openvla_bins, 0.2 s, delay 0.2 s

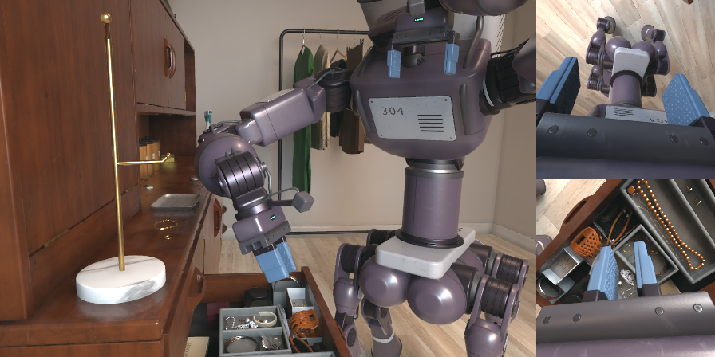R 20 155 632, 39 92 -5, -44 14 -88, 21. L 295 -211 722, -1 99 16, -76 -11 64, 94. Camera 449, 1 -99 -16

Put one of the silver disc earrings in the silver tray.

122 150 130 127 129 128 57 128 128 128 128 128 128 255
